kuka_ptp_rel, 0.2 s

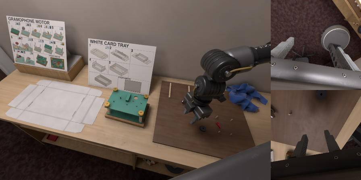R joints 105 58 -122 138 -71 -9 76, 348 -352 118, 0 1 -100, -100 -1 0, 44. L joints 4 123 4 139 -68 27 144, 295 458 311, 0 0 -100, 0 -100 0, 110. Torso joints 755. Base. Head -17 48. Camera 125 -23 649, 64 -19 -75, -29 -96 0

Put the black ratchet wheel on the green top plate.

R: PTP_REL {A1 -0.49, A2 8.73, A3 -4.07, A4 -2.41, A5 1.41, A6 -3.17, A7 -10.76}
L: PTP_REL {A1 -0.05, A2 -0.05, A3 -0.06, A4 -0.10, A5 -0.02, A6 -0.05, A7 -0.12}
